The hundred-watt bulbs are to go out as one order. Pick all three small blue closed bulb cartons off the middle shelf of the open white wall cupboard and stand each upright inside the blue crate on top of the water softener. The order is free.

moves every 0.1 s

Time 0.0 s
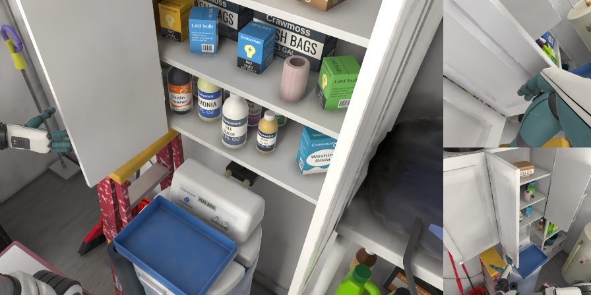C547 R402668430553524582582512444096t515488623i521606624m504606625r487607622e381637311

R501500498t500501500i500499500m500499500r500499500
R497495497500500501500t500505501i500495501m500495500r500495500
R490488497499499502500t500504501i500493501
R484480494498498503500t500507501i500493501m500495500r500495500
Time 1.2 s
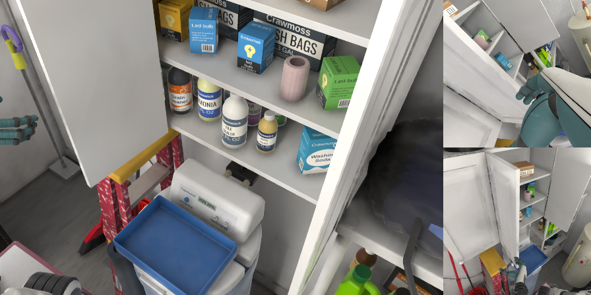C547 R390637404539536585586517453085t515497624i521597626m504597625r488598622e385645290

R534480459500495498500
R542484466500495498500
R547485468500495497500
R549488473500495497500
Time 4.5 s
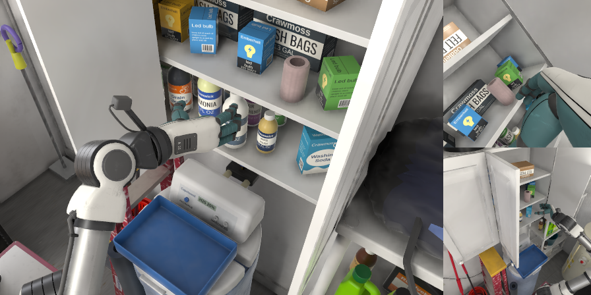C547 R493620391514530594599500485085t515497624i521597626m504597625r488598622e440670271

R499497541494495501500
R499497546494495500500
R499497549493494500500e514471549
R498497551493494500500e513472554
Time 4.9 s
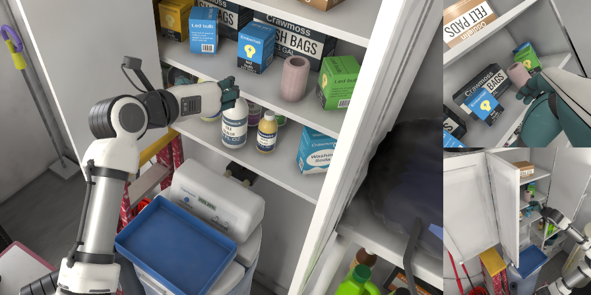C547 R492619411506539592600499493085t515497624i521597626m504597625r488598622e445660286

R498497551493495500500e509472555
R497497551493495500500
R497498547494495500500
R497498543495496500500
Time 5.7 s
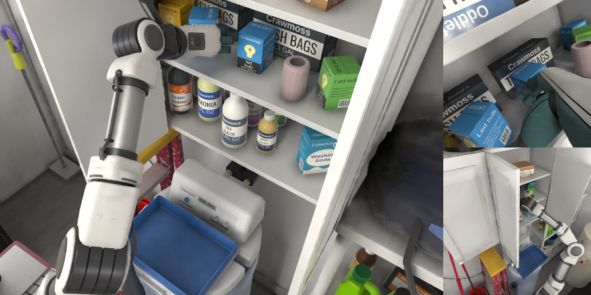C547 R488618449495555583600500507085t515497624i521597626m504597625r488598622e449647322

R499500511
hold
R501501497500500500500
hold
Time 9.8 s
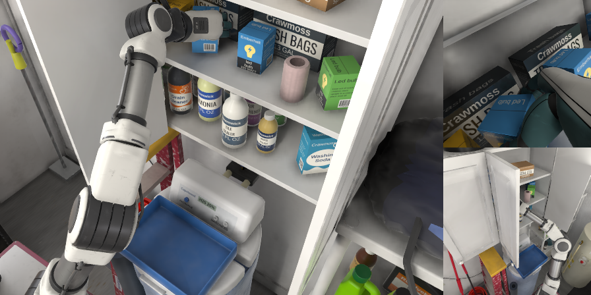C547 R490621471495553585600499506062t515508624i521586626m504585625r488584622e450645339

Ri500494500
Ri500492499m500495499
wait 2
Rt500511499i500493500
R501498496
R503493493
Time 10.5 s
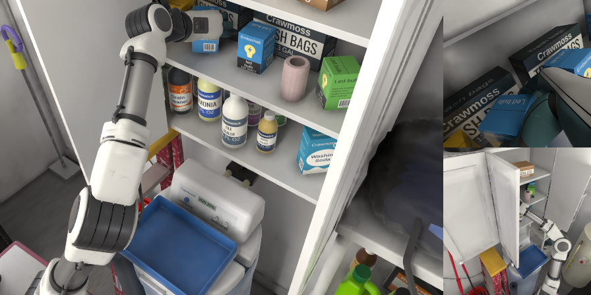C547 R490621471495553585600499506061t515509624i521585625m504584625r488583622e450645339

R502491488500499500500
R499494482
R493496472500498500500
R485497462
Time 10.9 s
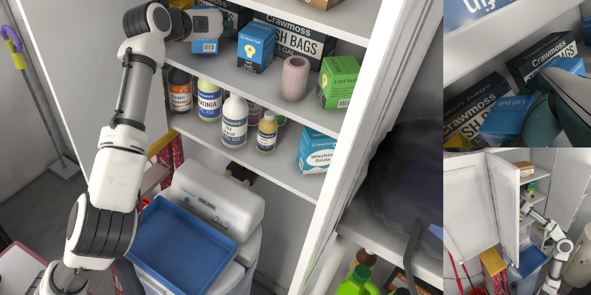C547 R489618464494553585600499508061t515508624i521585625m504584625r488583622e450645334

R479497454500498501500
R474499450500498501500
R471503450
R469507453500499500500
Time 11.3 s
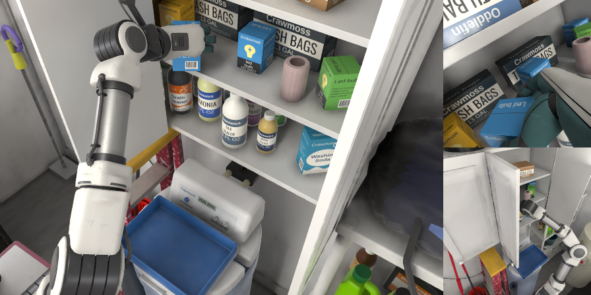C547 R478617444492553585600499509061t515508624i521584625m504584625r488583622e447647314

R471518461
R477534469
R486547481
R494554490
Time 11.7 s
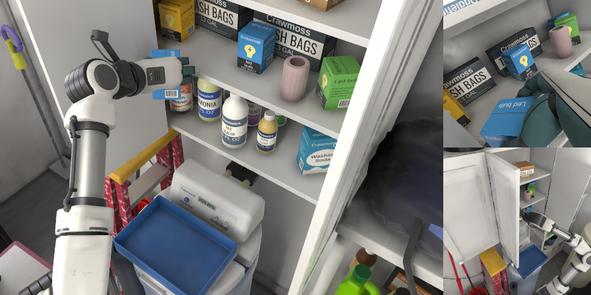C547 R468629432492552585600499510061t515508624i521584625m504584625r488583622e446654297

R498557495499498501500e506510489
R501557498e507508493
R503557499500498500500e505506495
R502557500500497500500e503503498
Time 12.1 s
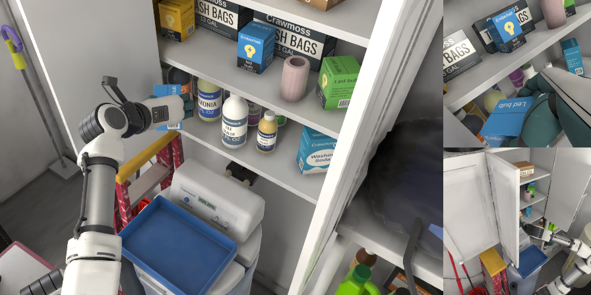C547 R468654431490552585599499512061t515508624i521584625m504584625r488583622e448660289

R502557500e503502500
R503555499499497501500
R503557499499495500500
R502556499500494500500e510503505
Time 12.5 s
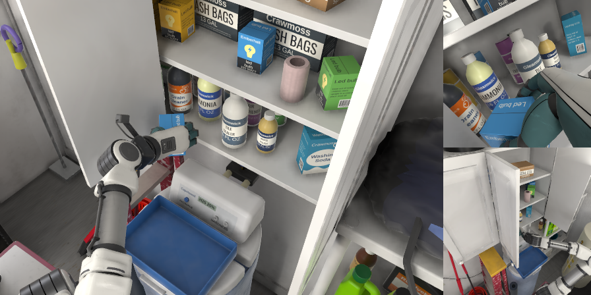C547 R468678432486553584599499517061t515508624i521584625m504584625r488583622e450665284

R503552498500491500500e519510505
R505548497500487500500e528519504
R506539495500483500500e530526501
R503525491500482500500e529531499
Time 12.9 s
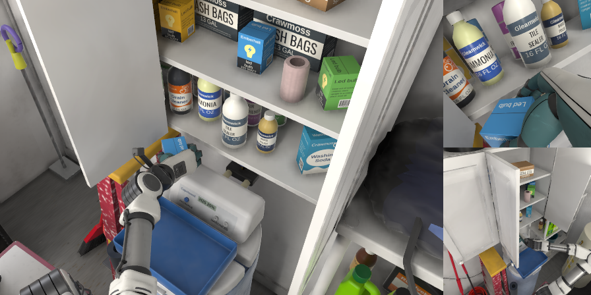C547 R469699432471552580594499535061t515508624i521584625m504584625r488583622e459676280

R499515486500481500500e532540497
R496510481499480500500e536552497
R493509477499480500500e533555498
R490508476500480500500e524546500
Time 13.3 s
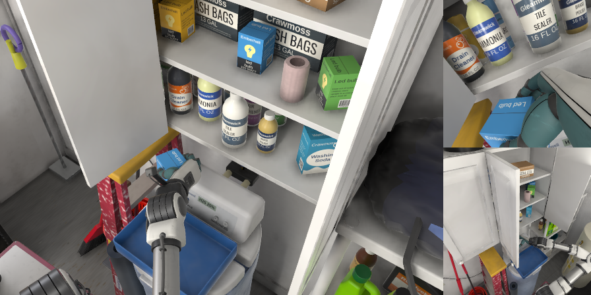C547 R467704424449553568580499560061t515508624i521584625m504584625r488583622e472700275

R488509475500480500500e518539501
R487511475500480500500e515534503
R487513475500480500500e513529504
R488514477500481500500e510521505
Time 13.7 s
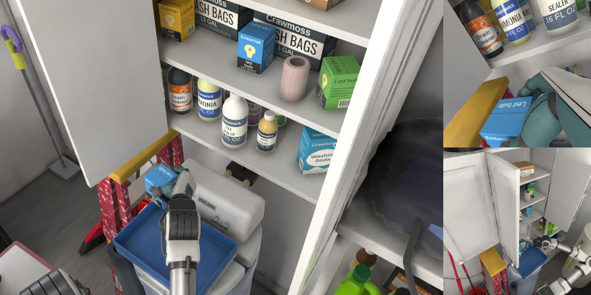C547 R460709414432552551559499580061t515508624i521584625m504584625r488583622e476719272

R488515477500481500500e506509504
R489516479499482500500e502498503
R491518482500484500500e502494504
R492521484500486500500e503495504
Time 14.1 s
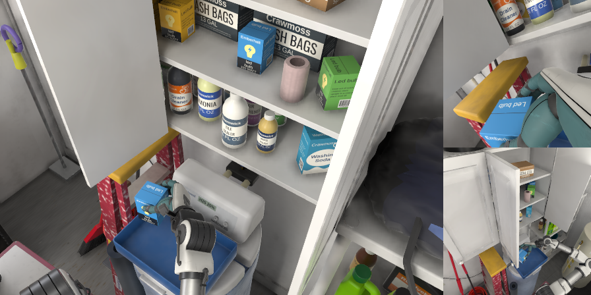C547 R455716405421552531536499593061t515508624i521584625m504584625r488583622e475723270

R495524489500491500500e503496504
R498526494e503496504
R500521497e504495505
R501510498e505494507
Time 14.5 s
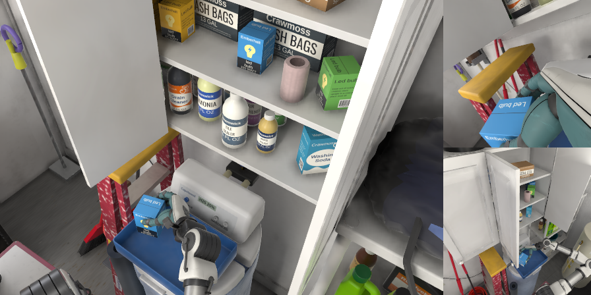C547 R453725402418552525529499596061t515508624i521584625m504584625r488583622e473724268

hold
hold
hold
hold
R500501499
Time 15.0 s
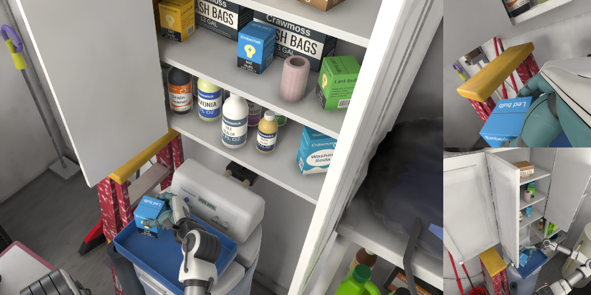C547 R453726402419552525529499596061t515508624i521584625m504584625r488583622e473724268

R500500500
hold
hold
Rt499511500i499494500r500498499
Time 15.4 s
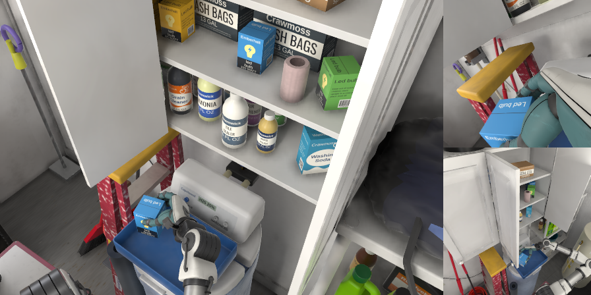C547 R453726402419552525529500596061t515508624i521584625m504584625r488583622e474724268

hold
R501502498
R501508498e507495508
R500515499e506495507
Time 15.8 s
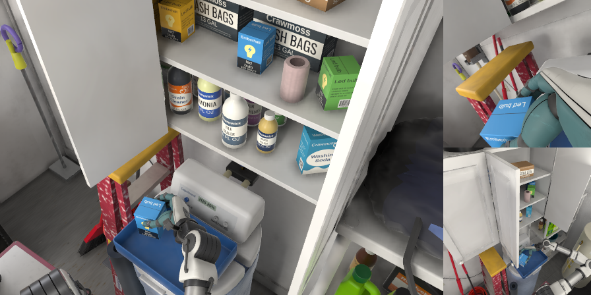C547 R453728402418552525529500596061t514508625i520584625m504584625r487583621e473724268

R500519499e505496506
R501521499501500500500e505496506
R501521499e506496507
R500519499e506495507
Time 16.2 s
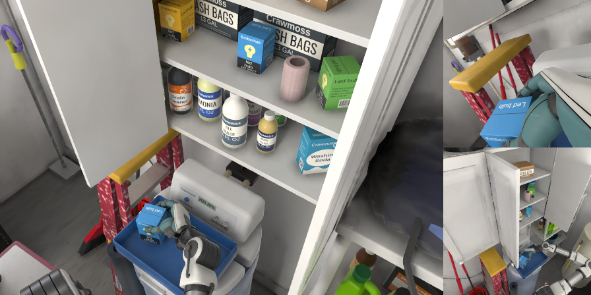C547 R453737403418552525529499596061t514508625i520584625m504584625r487583621e473725267

R500517498e506495507
R501515498e507495508
R501513498e507495508
R500511498e507495508
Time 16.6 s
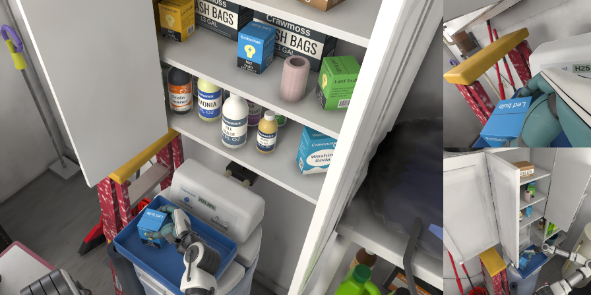C547 R453743403418552525529499596061t514508625i520584625m504584625r487583621e472726266

R500508498e508495509
R501506498e508494509
R501505499
hold
R500503499m500498500
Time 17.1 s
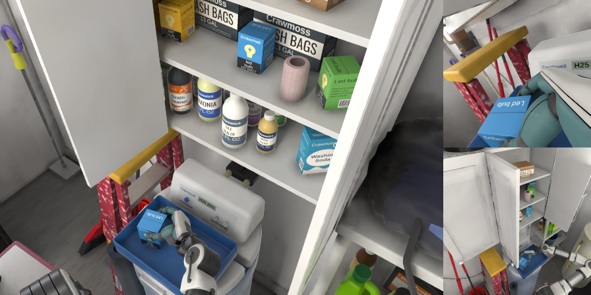C547 R453744403418552525529499596061t517507625i521584625m505584625r488583621e472726266

hold
Rt497509499i500497500
Rt499503500i500499500m500499500r500499500
Rt500499500i500501500m500501500r500501500
Rt500497500i500503500m500503500r500504500
Rt499495500i500505500m500505500r500506500
Rt498493500i500508500m500508500r500510500
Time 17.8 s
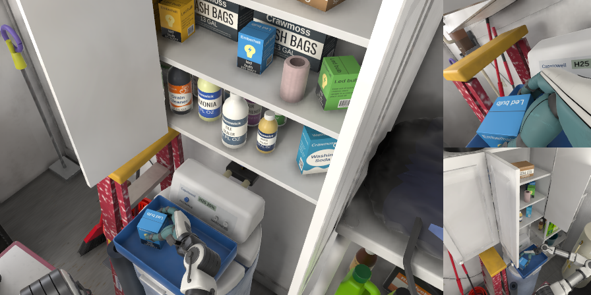C547 R453745403418552525529499596067t517504625i521587626m505586625r488586621e472726266

Rt498496500
hold
Rt499501500m499502500r500501501
hold
hold
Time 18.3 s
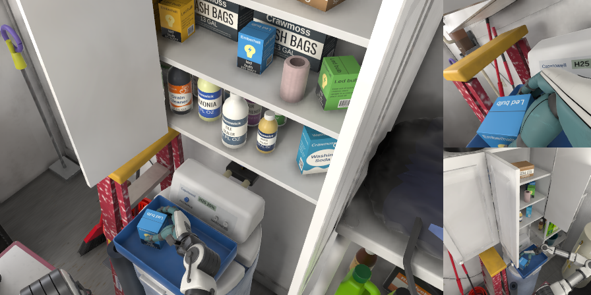C547 R453745403418552525529499596078t515500624i521593626m504593625r488594622e472726266

R502495498t500494500i500506500m500506500r500505500
R503488497
R504482499499501499500t500496500
R504477501497504498500e505473511
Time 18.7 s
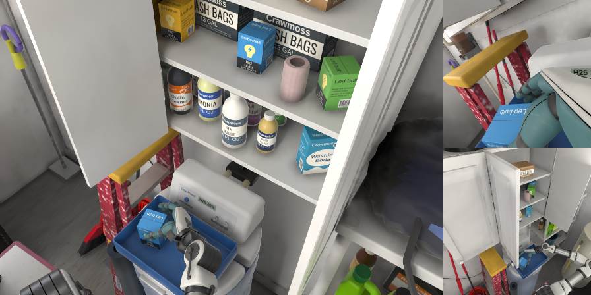C547 R454739403419554525530500595089t515495625i521599625m504599625r488599622e472723266

R504474504495508496500r500501500e501464510
R505472505495511495500e497460509
R509463505496514494500e491454508
R514456503497515494500e487453507
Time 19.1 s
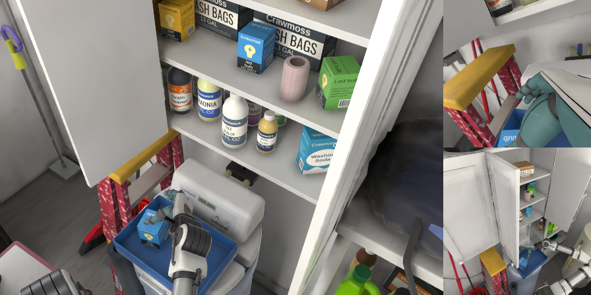C547 R458724406429562535546503589089t515495625i521599625m504599625r488599622e467709266

R517452502499516494500e484455507
R518450502501517495500e479453507
R517450502502516496500
R517452501503515496500e481460510
